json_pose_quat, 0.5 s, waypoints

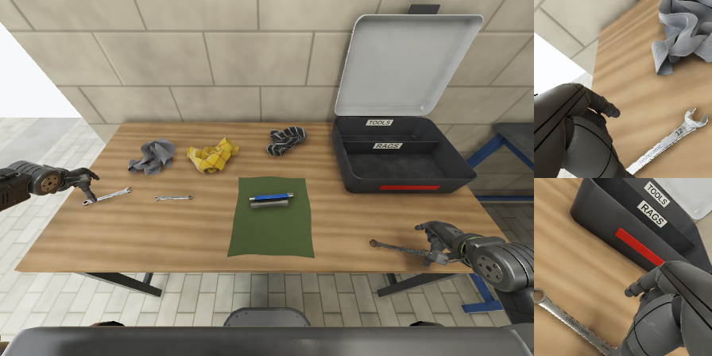R 306 -404 103, 0 0 -100, 97 -24 0, 58, tips 13 -10 104, 13 86 105, 5 36 63, -9 33 57, -18 33 51. L 504 576 70, 0 0 -100, -92 -39 0, 57, tips 12 8 104, 13 -88 104, 5 -37 63, -8 -34 56, -18 -33 50. Base. Head 0 52. Camera 127 1 611, 62 0 -79, 0 -100 0
{"right": {"position": [0.306, -0.404, 0.103], "rotation": [0.002, 0.787, 0.616, -0.002], "gripper": 0.058, "thumb": [0.013, -0.010, 0.104], "index": [0.013, 0.086, 0.105], "middle": [0.005, 0.036, 0.063], "ring": [-0.009, 0.033, 0.057], "little": [-0.018, 0.033, 0.051]}, "left": {"position": [0.504, 0.576, 0.070], "rotation": [0.002, 0.834, -0.551, 0.000], "gripper": 0.057, "thumb": [0.012, 0.008, 0.104], "index": [0.013, -0.088, 0.104], "middle": [0.005, -0.037, 0.063], "ring": [-0.008, -0.034, 0.056], "little": [-0.018, -0.033, 0.050]}, "base": [0.000, 0.000, 0.000], "head": [0.000, 0.907]}

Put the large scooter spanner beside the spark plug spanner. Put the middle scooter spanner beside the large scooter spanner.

{"right": {"position": [0.312, -0.406, 0.078], "rotation": [0.002, 0.785, 0.620, -0.002], "gripper": 0.030, "thumb": [0.013, 0.003, 0.097], "index": [0.013, 0.066, 0.091], "middle": [0.005, 0.036, 0.062], "ring": [-0.009, 0.033, 0.055], "little": [-0.018, 0.032, 0.050]}, "left": {"position": [0.508, 0.577, 0.058], "rotation": [-0.001, 0.835, -0.550, 0.001], "gripper": 0.030, "thumb": [0.013, -0.011, 0.091], "index": [0.013, -0.067, 0.092]}}
